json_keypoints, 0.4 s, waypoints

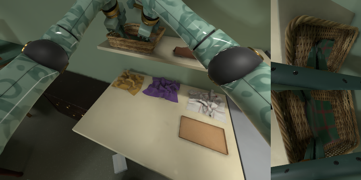R 685 22 1215, 60 16 -78, 79 -27 55, 3. L 718 132 1219, 53 -18 -83, 78 -27 56, 3. Base. Head 6 46. Camera 135 8 1409, 69 7 -72, 10 -99 0
{"right": {"points": [612.5, 3.1, 1308.5, 675.7, 24.8, 1208.2, 693.7, 18.8, 1220.8]}, "left": {"points": [655.0, 154.2, 1318.2, 727.5, 129.0, 1225.2, 709.3, 135.4, 1212.2]}, "base": [0.0, 0.0, 0.000], "head": [0.101, 0.800]}

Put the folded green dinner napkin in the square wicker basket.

{"right": {"points": [608.0, 4.0, 1307.0, 665.1, 27.5, 1203.5, 683.5, 21.3, 1214.7]}, "left": {"points": [649.7, 156.2, 1316.8, 717.2, 132.6, 1219.6, 696.5, 139.7, 1206.8]}, "base": [0.0, 0.0, 0.001]}
